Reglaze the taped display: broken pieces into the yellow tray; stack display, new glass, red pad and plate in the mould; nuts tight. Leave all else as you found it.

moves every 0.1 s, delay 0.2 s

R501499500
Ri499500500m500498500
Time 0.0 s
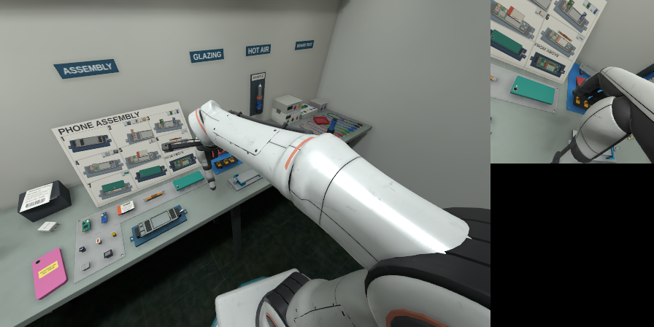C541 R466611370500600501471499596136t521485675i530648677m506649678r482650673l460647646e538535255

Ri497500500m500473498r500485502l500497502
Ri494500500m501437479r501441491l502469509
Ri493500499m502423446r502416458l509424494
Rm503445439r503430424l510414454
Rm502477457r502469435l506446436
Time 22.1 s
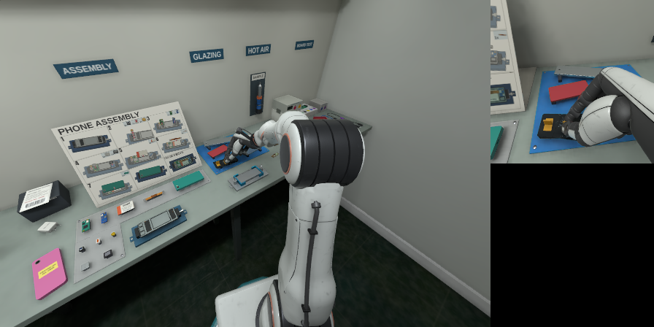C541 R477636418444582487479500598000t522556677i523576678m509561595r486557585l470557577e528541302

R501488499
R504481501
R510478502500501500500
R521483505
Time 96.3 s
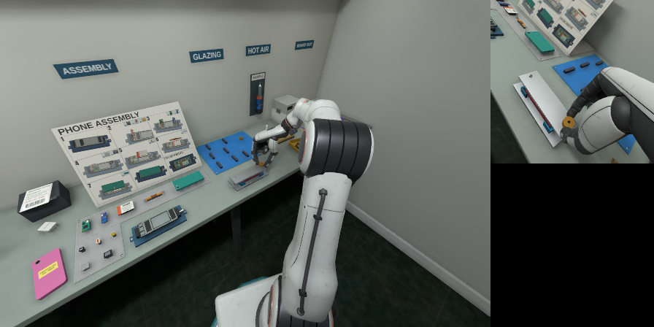C541 R519631404491598481409500542008t520546676i522588678m509562594r486560583l469558576e537545310

hold
hold
hold
Rt501504499i500495499
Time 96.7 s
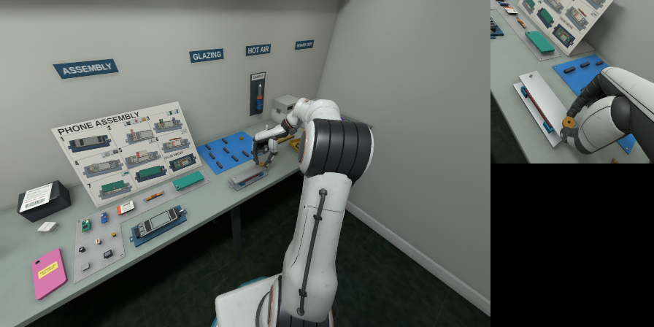C541 R518631405491598480409500542009t520546676i523587678m509564591r486561581l469559573e537545311

R501500498m500500501r500500501
R501501498m500499502r500499501l501499501
R500502499r500499502l501499502
R500503499t501504499i501494498
Rt501505499i501493498r499500500l501500500
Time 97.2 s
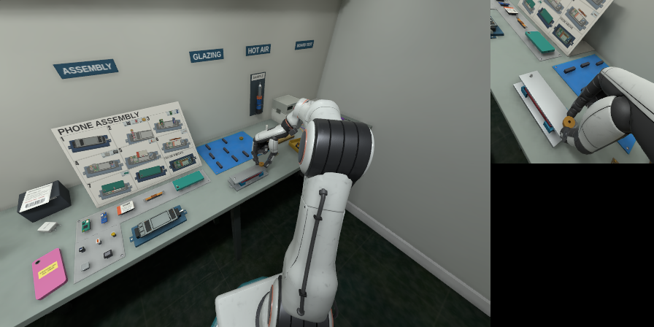C541 R518631405491598481409500542008t521546676i522588678m509563592r486560582l469558574e537545311

Rt501507498i501492497m500501499r499501498l500501499
Rt501508498i501491497m500501498r500501497l500501498
Rt501509498i501490497
R501501499500501500500t501510497i501489497m500501498r500501498
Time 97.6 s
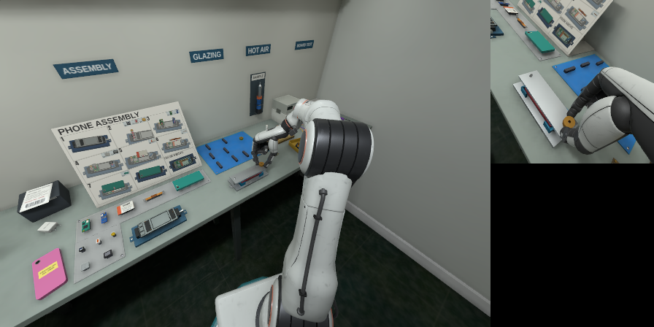C541 R519631404491598481409500542008t521546676i522587678m509563592r485560582l469558574e538545310

R501500498500506500500l500501499
R501498498500512500500
R501498498500517500500t501509498
R501499498501519499500
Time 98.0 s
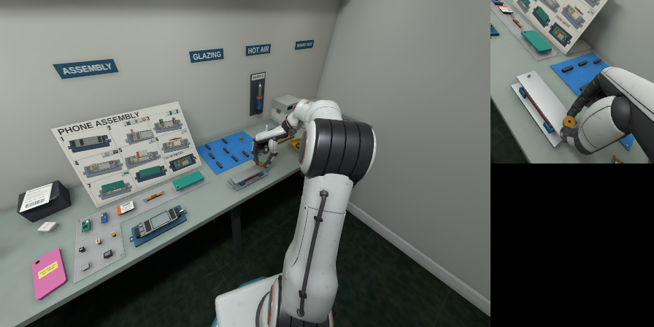C541 R518632405490598481412500547008t521547676i522587678m509564590r486561580l468559572e537544310

R501498498501520499500
R501498498501521500500
R501499498501521500500
R501498498501519499500
